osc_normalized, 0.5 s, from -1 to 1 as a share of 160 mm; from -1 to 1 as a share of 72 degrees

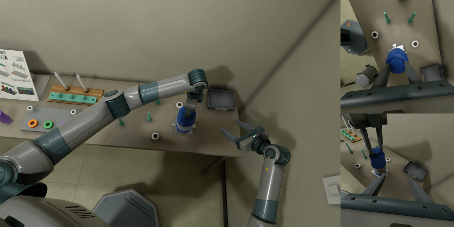R 739 -233 224, 39 66 -64, 86 -51 0, 84. L 713 -16 196, 0 0 -100, 95 32 0, 49. Base. Camera 256 -139 1076, 40 19 -90, 54 -84 6

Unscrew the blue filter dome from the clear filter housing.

[0.000, 0.000, 0.000, 0.000, 0.000, 0.000, -0.31, -0.001, -0.001, 0.000, 0.000, 0.000, -0.064, 0.02, 0.000, 0.000, 0.000]
